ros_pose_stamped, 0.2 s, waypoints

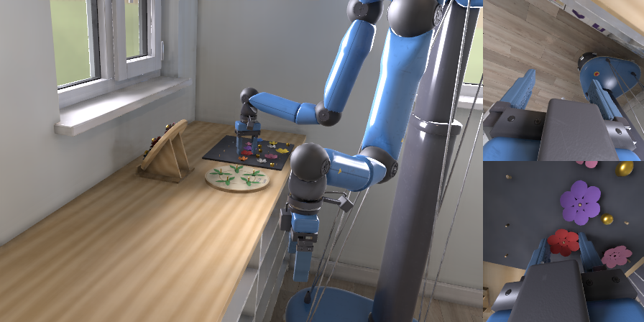R 427 -406 24, 0 0 -100, -97 -26 0, 51. L 330 487 92, 0 0 -100, 0 -100 0, 94. Base. Camera 478 1282 603, -2 -94 -35, -100 0 6
right_pose: {position: {x: 0.4265, y: -0.4062, z: 0.0245}, orientation: {x: 0.794, y: -0.608, z: -0.001, w: 0.001}}
right_gripper: {position: 0.0506}
left_pose: {position: {x: 0.3296, y: 0.4871, z: 0.0924}, orientation: {x: 1.000, y: 0.000, z: 0.000, w: 0.000}}
left_gripper: {position: 0.0940}
base: {forward: 0.0000, left: 0.0000, turn_left: 0.000}

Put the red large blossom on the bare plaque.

right_pose: {position: {x: 0.4269, y: -0.4051, z: 0.0317}, orientation: {x: 0.794, y: -0.608, z: -0.001, w: 0.001}}
right_gripper: {position: 0.0466}
base: {forward: 0.0000, left: -0.0002, turn_left: 0.000}
